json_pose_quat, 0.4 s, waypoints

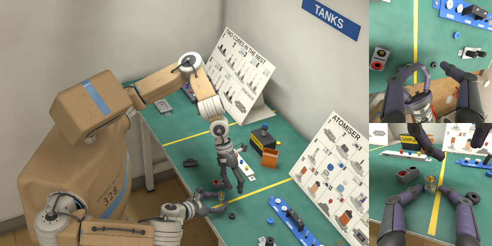R 432 150 10, 61 73 -31, 76 -64 0, 34, tips 0 -26 146, 0 25 147. L 481 148 84, 32 -27 -91, 65 -64 41, 40, tips 0 28 146, 0 -28 147. Base. Camera 540 -931 1227, -17 76 -62, 98 21 -1
{"right": {"position": [0.432, 0.150, 0.010], "rotation": [0.248, -0.734, -0.341, -0.532], "gripper": 0.034, "thumb": [0.000, -0.026, 0.146], "index": [0.000, 0.025, 0.147]}, "left": {"position": [0.481, 0.148, 0.084], "rotation": [0.189, 0.899, 0.383, 0.095], "gripper": 0.040, "thumb": [0.000, 0.028, 0.146], "index": [0.000, -0.028, 0.147]}, "base": [0.000, 0.000, 0.000]}

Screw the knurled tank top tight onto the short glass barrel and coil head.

{"right": {"position": [0.432, 0.149, 0.010]}, "left": {"position": [0.495, 0.124, 0.070], "rotation": [0.120, 0.673, 0.730, 0.008], "gripper": 0.039, "thumb": [0.000, 0.029, 0.146], "index": [0.000, -0.028, 0.146]}, "base": [0.000, 0.000, -0.001]}
